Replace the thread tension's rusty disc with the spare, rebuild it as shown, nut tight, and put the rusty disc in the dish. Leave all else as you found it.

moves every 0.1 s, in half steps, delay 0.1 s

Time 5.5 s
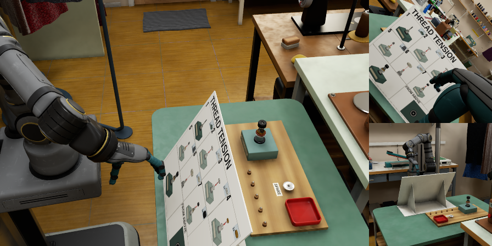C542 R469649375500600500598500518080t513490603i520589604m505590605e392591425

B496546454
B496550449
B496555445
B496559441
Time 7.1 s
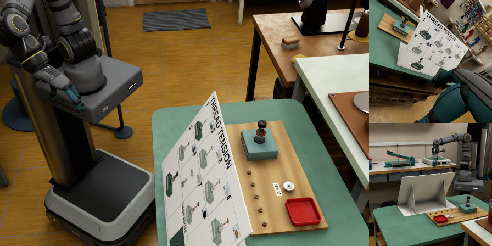C542 R418649439500600500584500445080t513490603i520589604m505590605e396591527

B496570429
B496567432
B496564435
B496561439
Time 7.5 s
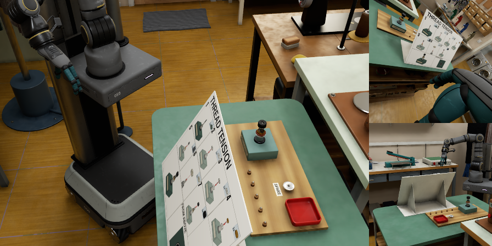C542 R413649461500600500570500429080t513490603i520589604m505590605e411591553

B496558443
B496553447
B496549451
B497544456
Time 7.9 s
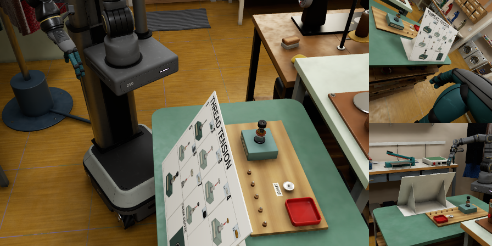C542 R414649481500600500557500418080t513490603i520589604m505590605e426591571

B497538461
B497532467
B497527472
B498522478
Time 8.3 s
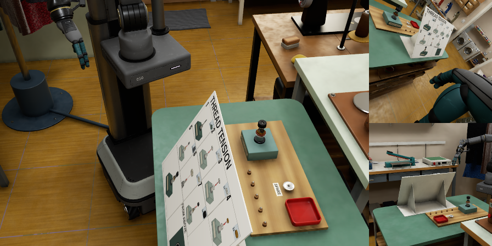C542 R415649493500600500547500412080t513490603i520589604m505590605e439591582

B498516484
B499509491
B500504496
B503507495
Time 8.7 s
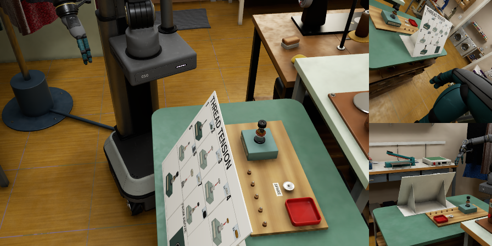C542 R417649499500600500542500409080t513490603i520589604m505590605e444591586

B509515489
B515525482
B521535475
B526543469
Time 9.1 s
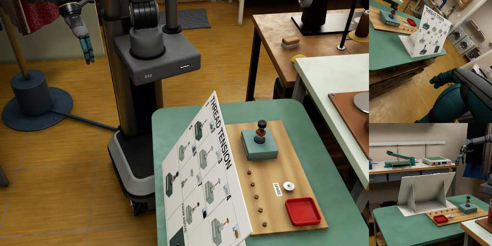C542 R420649499500600500540500408080t513490603i520589604m505590605e451591585

B530549464
B532553460
B534556458
B535557458
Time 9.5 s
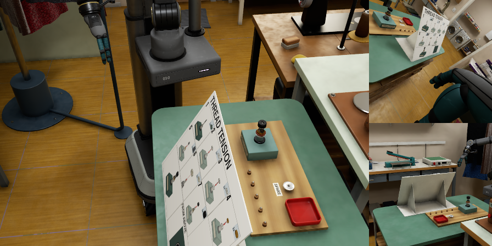C542 R434649499500600500530500405080t513490603i520589604m505590605e474591582

B535556459
B532553461
B529548464
B525541469
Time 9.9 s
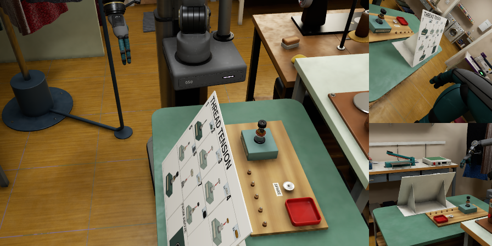C542 R451649498500600500518500402080t513490603i520589604m505590605e500591575

B520533476
B514524483
B508514490
hold
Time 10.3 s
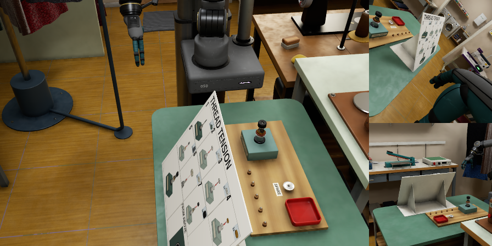C542 R461649496500600500511500401080t513490603i520589604m505590605e515591569

hold
hold
hold
hold
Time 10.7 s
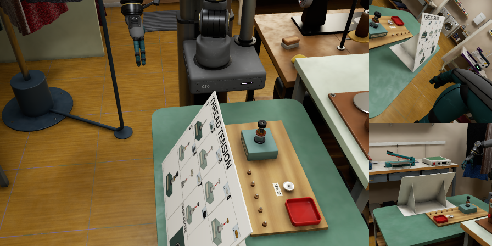C542 R461649496500600500510500401080t513490603i520589604m505590605e517591569

hold
R503476497500518500500t500502501i500495501m500498500
R508452494500538500500t500507501i500492501m500492500
R525418485500556500500t500512501m500488500
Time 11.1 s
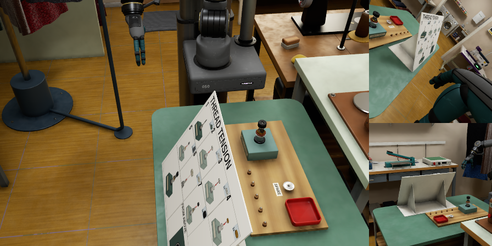C542 R462647496500600500506500400080t513490604i520586605m505588605e517591569

R546398472500566500500t500510501i500495500m500495500
R578398453500570500500t500503500i500496500m500495500
R609414438500572500500t500499499
R631442426499574501500t500498498
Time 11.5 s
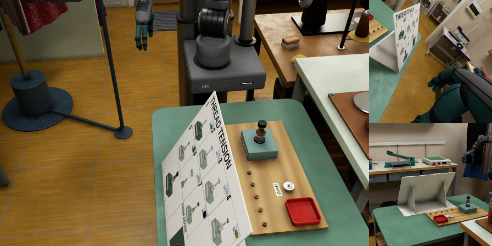C542 R469633491500600501472501404066t513501605i520578605m505579605e523592576

R645472417499576501500t500498500
R651500414499578501500t500508501i500495500m500495500
R652522413500580500500t500503500i500499500m500499500
R648540414499580499500t500508500i500497500m500497499
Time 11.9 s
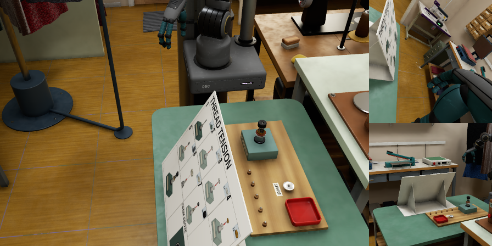C542 R489628481500600501441501420064t513500605i520577605m505577605e531592575

R646554416497580500500t500498499i500502500m500502500
R641566419497582500500
R638574422497582500500
R633582425496582499500
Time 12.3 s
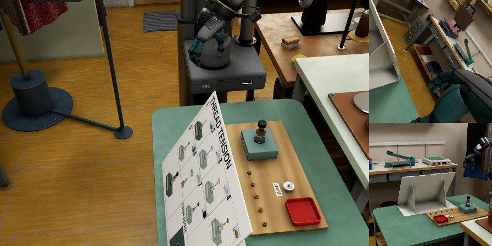C542 R514637467500600502410501457061t513502604i520576605m505577605e529590560

R628592426494584500500
R621604431496584502500
R614618435499586501500
R603624444500586503500e575622345
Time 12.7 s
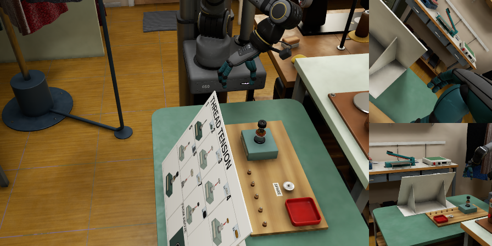C542 R534651455501600500400501501063t513501604i520577605m505577605e519597528

R589620453500584503500e595622383
R566594469500572503500e587602423
R542564479500558503500e568580454
R525542488499546501500e559556476
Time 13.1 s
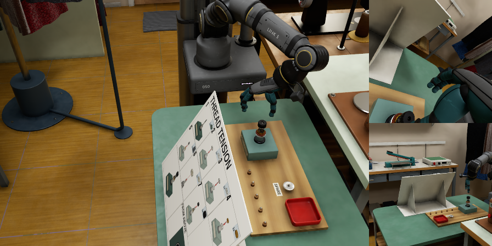C542 R547668448500600501410500543063t513501604i520577605m505577605e531615507

R515532490500542500500e562548490
R513520493499530499500e557534499
Re540520502
hold
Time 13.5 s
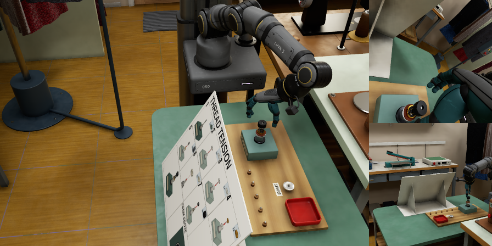C542 R550673446500600501421499561063t513501604i520577605m505577605e541624504

hold
hold
hold
R499516507t500502500i500499500m500499500
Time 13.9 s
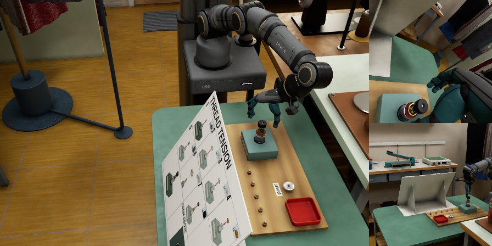C542 R551673446500600500422500562063t513501604i520577605m505577605e543625504

R500532514t500506500i500496500m500495500
R500536514t500506500
R500528508500502500500t500506500i500496500m500495500
R500516503t500505500i500495500m500495500
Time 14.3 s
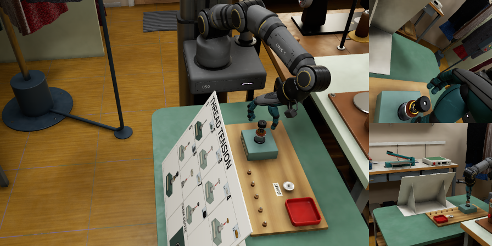C542 R551677448500600500422500562054t513506604i520573605m505573605e543623505

Rt500505500m500495500
Rt500505500i500495500m500495500
Rt500504500i500495500m500495500
Rt500504500i500495500m500495500
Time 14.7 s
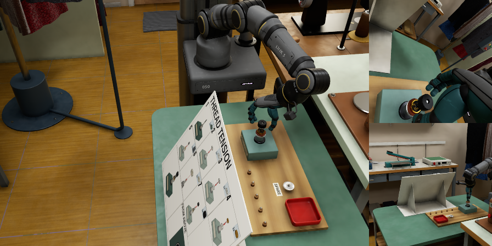C542 R551679448500600500422500563043t513512604i520568605m505567605e543623505

Rt500504500i500495500m500495500
Rt500504500i500495500m500495500
Rt500504500i500495500m500495500
Rt500504500i500495500m500495500
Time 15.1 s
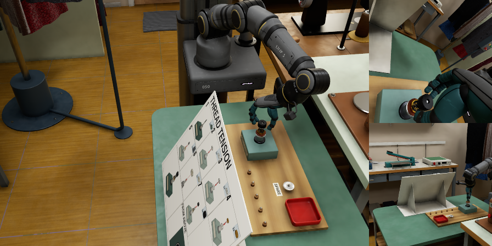C542 R551679448500600500422500563032t513516604i520562605m505561605e543623505

Rt500504500i500495500m500495500
R497500500500498500500t500504500i500495500m500495500
R497500500500496500500t500504500i500494500m500495500
R499500501500492500500t500504500i500494500m500497500
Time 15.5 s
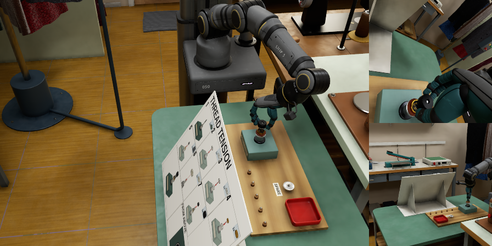C542 R551679448500600500422500563022t513521604i520556606m505555606e543623505

R500498500500488500500t500502500i500496500m500500499
R500498500500480500500t500509498i499495498m500495498
R499500499500466500500t501518494i499491496m500490496
R499500499500432500500t501518494
